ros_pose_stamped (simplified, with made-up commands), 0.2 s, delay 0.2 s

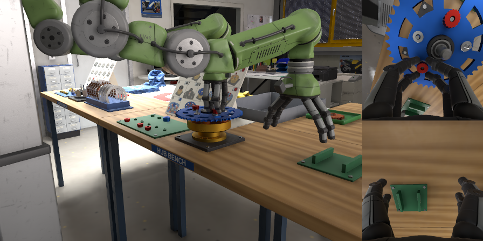R 459 -402 961, 0 -1 -100, 16 99 -1, 126, tips 19 -81 143, 18 80 143, -18 81 143, -18 -81 143. L 495 -113 979, 0 1 -100, 96 29 0, 10, tips 19 13 147, 18 -13 147, -18 -13 147, -18 13 146. Base. Camera -272 -695 1183, 70 67 -25, 69 -72 -3
right_pose: {position: {x: 0.4590, y: -0.4023, z: 0.9606}, orientation: {x: 0.082, y: 0.997, z: -0.003, w: 0.002}}
right_gripper: {position: 0.1261}
right_thumb: {thumb_x: 0.0187, thumb_y: -0.0807, thumb_z: 0.1427}
right_index: {index_x: 0.0184, index_y: 0.0802, index_z: 0.1426}
right_middle: {middle_x: -0.0184, middle_y: 0.0811, middle_z: 0.1426}
right_ring: {ring_x: -0.0184, ring_y: -0.0807, ring_z: 0.1426}
left_pose: {position: {x: 0.4951, y: -0.1134, z: 0.9785}, orientation: {x: -0.594, y: -0.804, z: -0.002, w: 0.004}}
left_gripper: {position: 0.0099}
left_thumb: {thumb_x: 0.0186, thumb_y: 0.0129, thumb_z: 0.1466}
left_index: {index_x: 0.0184, index_y: -0.0130, index_z: 0.1467}
left_middle: {middle_x: -0.0184, middle_y: -0.0130, middle_z: 0.1468}
left_ring: {ring_x: -0.0184, ring_y: 0.0132, ring_z: 0.1464}
base: {forward: 0.0000, left: 0.0000, turn_left: 0.000}

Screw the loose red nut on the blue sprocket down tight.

right_pose: {position: {x: 0.4590, y: -0.4022, z: 0.9607}, orientation: {x: 0.082, y: 0.997, z: -0.004, w: 0.002}}
right_thumb: {thumb_x: 0.0187, thumb_y: -0.0812, thumb_z: 0.1428}
right_index: {index_x: 0.0184, index_y: 0.0809, index_z: 0.1424}
right_middle: {middle_x: -0.0184, middle_y: 0.0807, middle_z: 0.1426}
right_ring: {ring_x: -0.0184, ring_y: -0.0805, ring_z: 0.1431}
left_pose: {position: {x: 0.4949, y: -0.1131, z: 0.9783}, orientation: {x: -0.149, y: -0.989, z: 0.000, w: 0.003}}
left_gripper: {position: 0.0098}
left_thumb: {thumb_x: 0.0186, thumb_y: 0.0125, thumb_z: 0.1467}
left_index: {index_x: 0.0184, index_y: -0.0133, index_z: 0.1468}
left_middle: {middle_x: -0.0184, middle_y: -0.0130, middle_z: 0.1465}
left_ring: {ring_x: -0.0184, ring_y: 0.0126, ring_z: 0.1463}
base: {forward: -0.0001, left: 0.0000, turn_left: 0.000}
